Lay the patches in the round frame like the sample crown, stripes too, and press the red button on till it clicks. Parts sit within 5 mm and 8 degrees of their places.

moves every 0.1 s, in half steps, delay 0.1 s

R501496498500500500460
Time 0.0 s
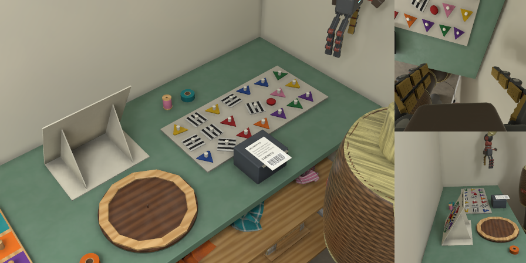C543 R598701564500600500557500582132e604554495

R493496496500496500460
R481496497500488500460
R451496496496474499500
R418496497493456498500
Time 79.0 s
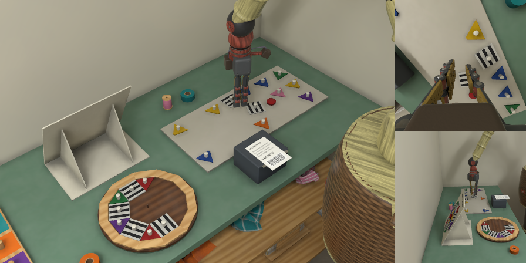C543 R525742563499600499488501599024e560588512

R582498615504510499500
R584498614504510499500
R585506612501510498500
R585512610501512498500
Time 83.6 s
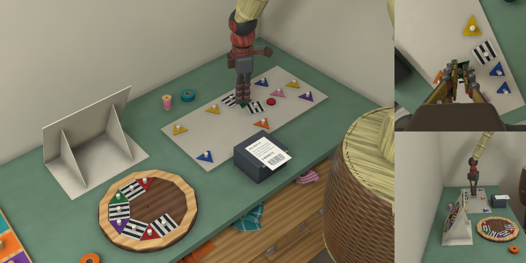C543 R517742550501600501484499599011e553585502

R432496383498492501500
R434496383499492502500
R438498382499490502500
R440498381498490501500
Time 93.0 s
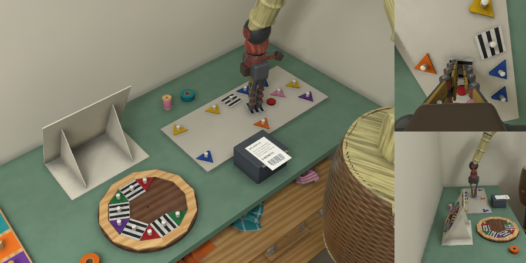C543 R532753562500600500463500593011e561594515

R499478498
R496464493
R487456483
R468454465
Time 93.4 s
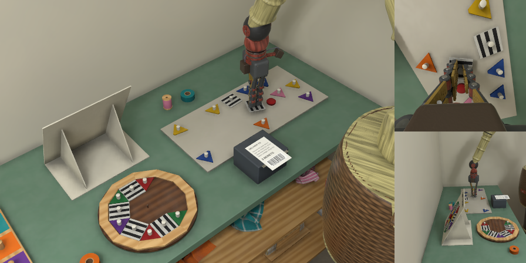C543 R531749561500600500463500593011e562590513

R443460441500502500500
R422472417500504500500
R410486400
R407496390498504501500
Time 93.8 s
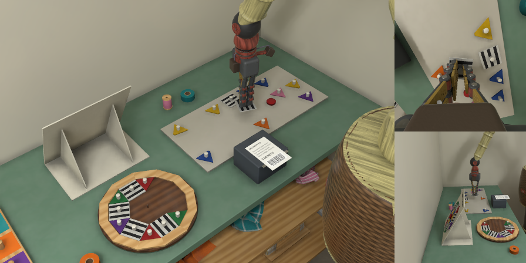C543 R515742545500600501465499593011e553584502

R410498385498504501500
R415496382498504501500
R419496381499504502500
R423496380499504502500
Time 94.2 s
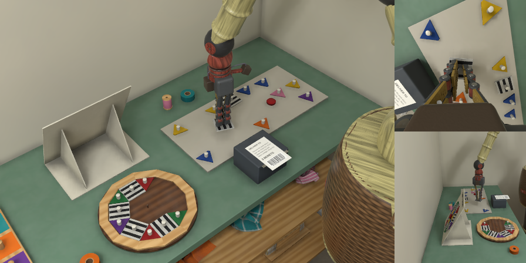C543 R499742524501600501467500594011e541583488

R426498377499504502500
R428498374498504501500
R433498373498504501500
R437502372496504501500
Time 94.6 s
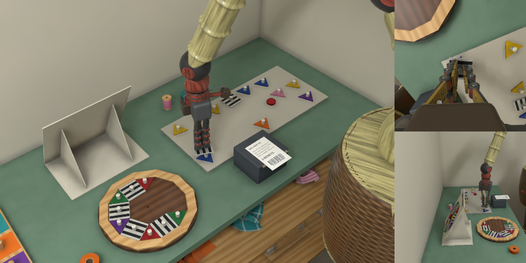C543 R481742494501600502470499595011e532584471

R441508371497504503500
R449514375499504502500
R455516384499504502500
R468516409
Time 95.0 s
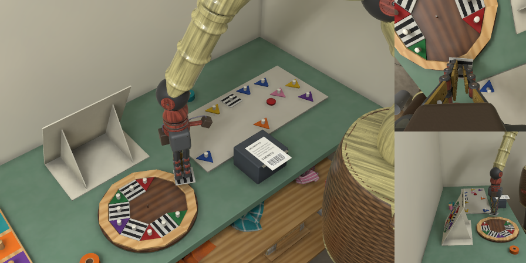C543 R470745468501600502473499596011e524587456

R480510441
R493504473
R498498492
hold
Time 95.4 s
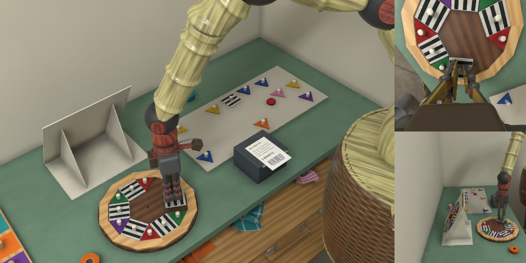C543 R467747460500600501473499596011e522589451

hold
hold
hold
hold
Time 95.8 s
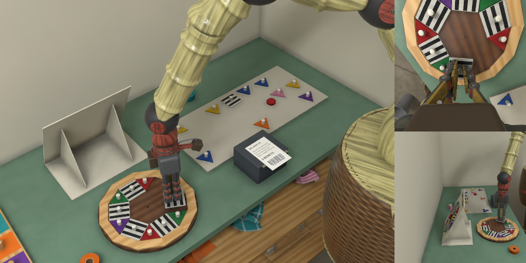C543 R467747460500600500473500596011e522589451

R505496503
hold
hold
hold
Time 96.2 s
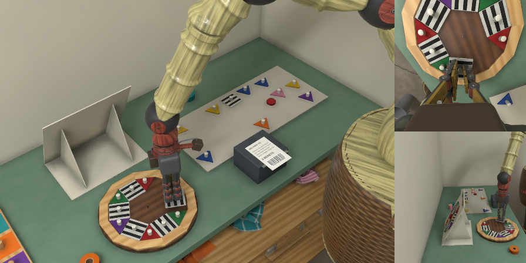C543 R467747460500600500473500596011e522589451

R502506499500502500500
R502516499
R502522501
R502518501
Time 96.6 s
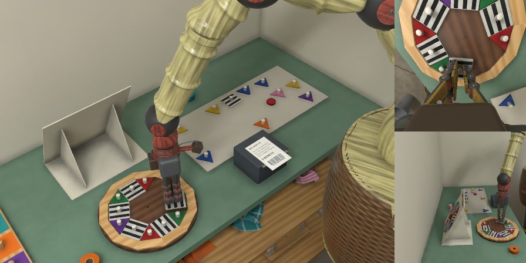C543 R467750460500600500474500597011e521591452

R506510500
R510502497500500500513
hold
hold
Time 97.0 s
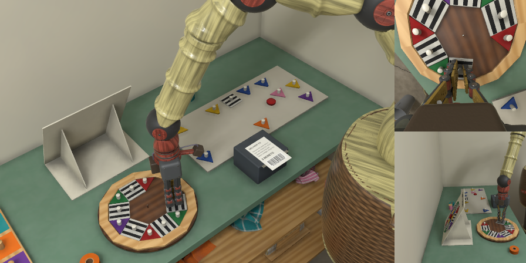C543 R468752460500600500474500597012e520592452

hold
R502498501
hold
hold
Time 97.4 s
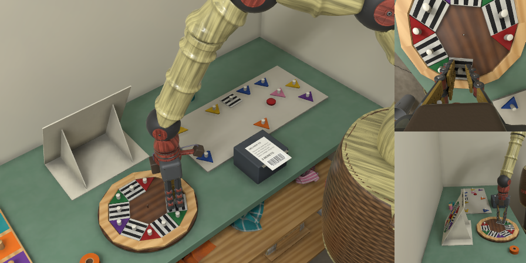C543 R468752460500600500474500597024e520592452

hold
R504486499
R504474501
R505460511
R508456529500502500500
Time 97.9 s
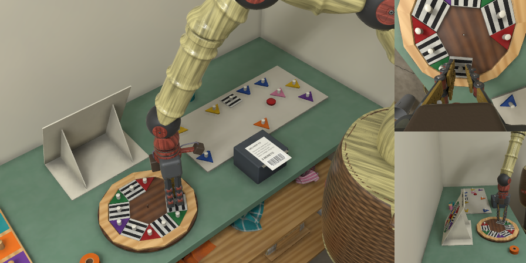C543 R468748461500600500474500597024e522589452

R514458560500506500500
R525468588500508500500
R534480613500510500500
R541492624500510500500
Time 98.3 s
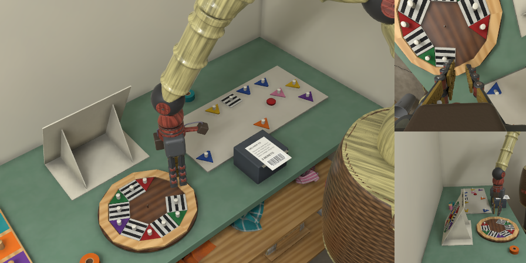C543 R472742477500600500479500598024e527584462

R548496626500512500500
R553496623502512499500
R559496621502512499500
R564496618502510499500
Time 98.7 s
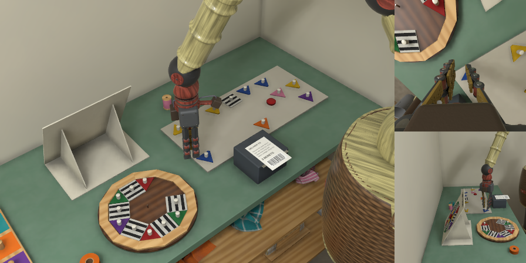C543 R483742503500600499488501599024e534584477

R572496616502510499500
R577496612502510499500
R582498609502512499500
R587498603502512499500
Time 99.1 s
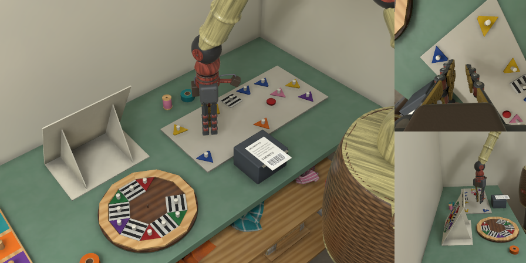C543 R498742527500600499495501600024e543585492

R594498597502512499500
R599496594502510499500
R603498587502510499500
R608498581501512498500
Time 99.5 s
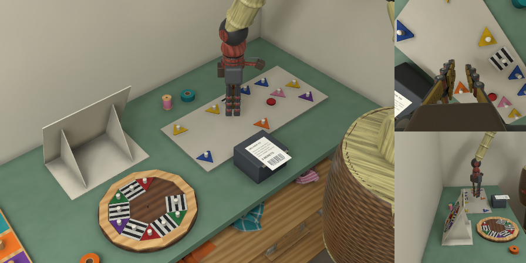C543 R521742549499600499504501600024e556585504

R612498574501512498500
R615496569502512499500
R618498564502512499500
R621500557501510498500
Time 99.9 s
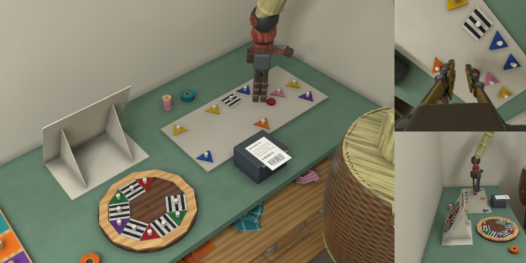C543 R545742564499600499513501599024e570584513

R623504550501510498500
R624510546501512498500
R615516538501510498500
R603518529501508498500
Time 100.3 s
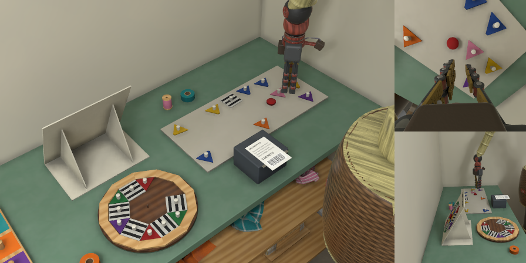C543 R567744573499600499520501598024e585586520

R572512516501506498500
R541506508501504498500
R515502502
Re497500513
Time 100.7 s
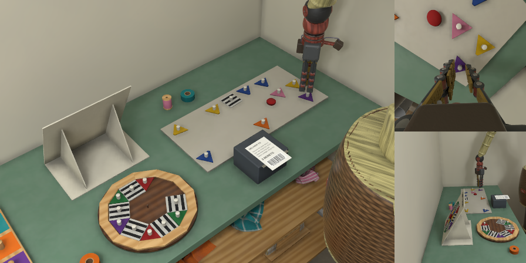C543 R578747576500600499523501597024e591588523

hold
R501496498
R503498497
R503506495
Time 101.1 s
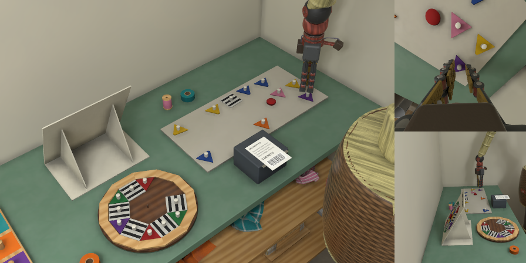C543 R578747576500600500523500597024e590588523

R500514494
R498524494
R499526498502500499483
R501518498
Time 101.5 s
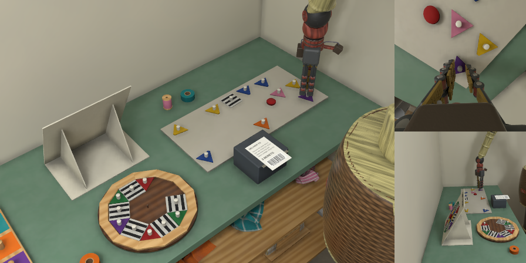C543 R578752576500600500523500597024e590592525

R501506498
hold
hold
R499496498
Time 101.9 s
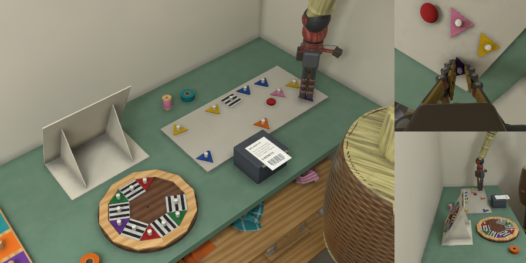C543 R578753575500600500523500597014e590592525

hold
hold
hold
hold
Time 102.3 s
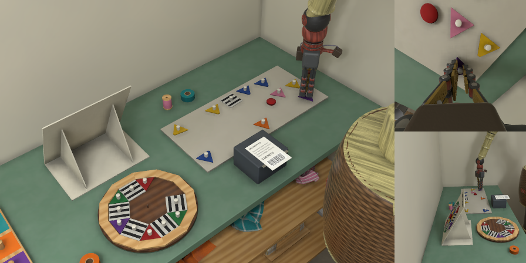C543 R578753576500600500523500597011e590593525

R501496498500500500504
R499498496
hold
hold
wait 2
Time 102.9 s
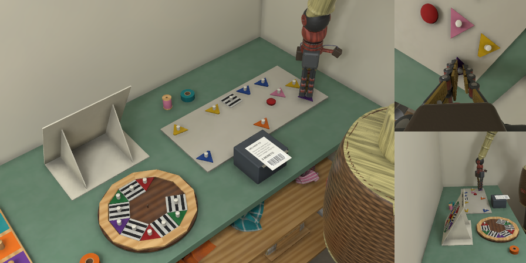C543 R578753575501600500523500597011e590593525

hold
R501484496
R499472496
R490458494
R476454486500498500500
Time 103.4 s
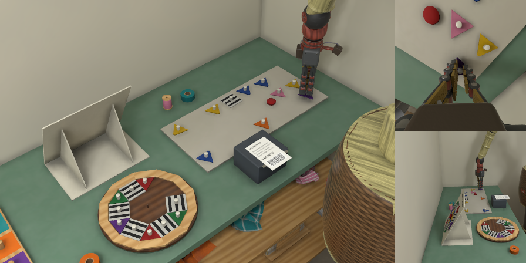C543 R577749575500600500523500597011e589589523

R443456474500492500500
R415464460500488500500
R393480447500484500500
R383490442499482502500
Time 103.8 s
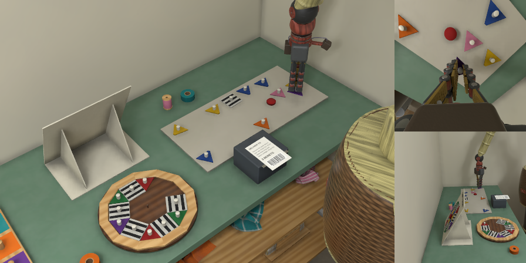C543 R561742568501600501515499599011e580583516

R381498434499484502500
R385496431499484502500
R387496424499482502500
R388496422499482502500
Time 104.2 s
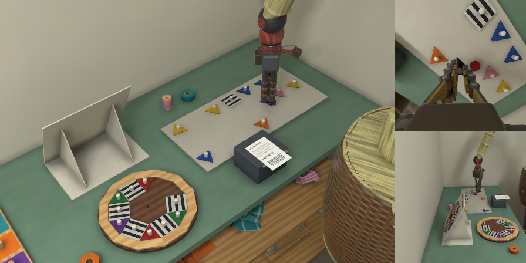C543 R533742552501600500501500600011e565582508

R391498417501482502500
R393498414501484502500
R396496412499484502500
R399496409499482502500
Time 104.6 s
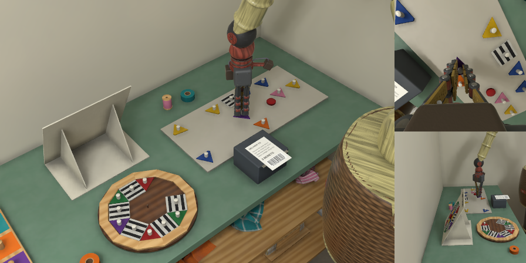C543 R511742534501600501489499599011e551583497

R404496403499482502500
R408498400498482501500
R411498397498484501500
R414498394499484502500
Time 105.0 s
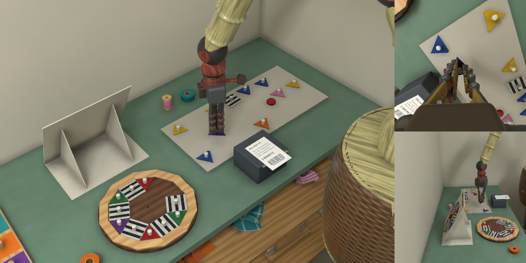C543 R491742513501600501477499597011e539583485

R420498391499482502500
R423498390497482503500
R429504386496482501500
R431510388498484501500
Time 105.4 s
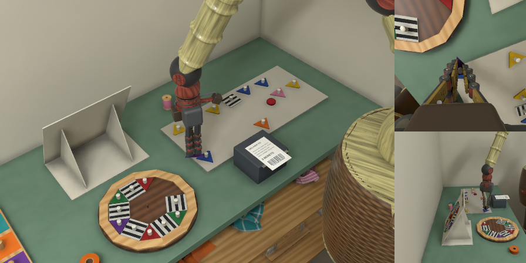C543 R477742493501600501466499594011e530585470

R439516394499484502500
R450518406499486502500
R468514434499490502500
R485508460
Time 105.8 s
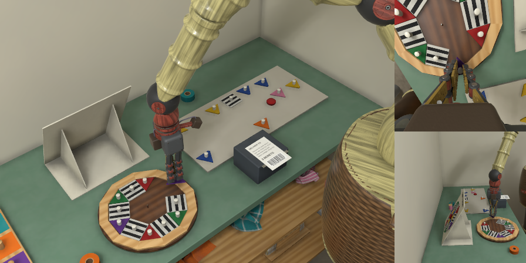C543 R466746473501600502457499590011e523589459

R496500485496498501500
hold
hold
hold
